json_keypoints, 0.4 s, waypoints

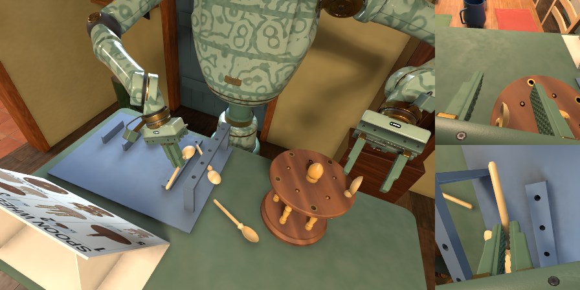R 461 -25 87, 10 44 -89, 3 -90 -44, 8. L 444 384 239, 82 -18 -54, -24 -97 -4, 57. Camera 833 224 581, -68 -25 -69, -41 91 6
{"right": {"points": [449.2, -77.9, 194.0, 461.1, -12.2, 93.3, 461.9, -37.0, 81.0]}, "left": {"points": [345.3, 405.5, 303.4, 435.2, 346.4, 237.6, 453.4, 421.6, 240.5]}}

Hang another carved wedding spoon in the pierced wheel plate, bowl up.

{"right": {"points": [498.9, -78.2, 241.2, 508.5, -4.2, 146.7, 504.5, -20.5, 135.7]}, "left": {"points": [366.3, 355.2, 300.6, 457.0, 286.2, 246.6, 484.1, 358.2, 255.7]}}
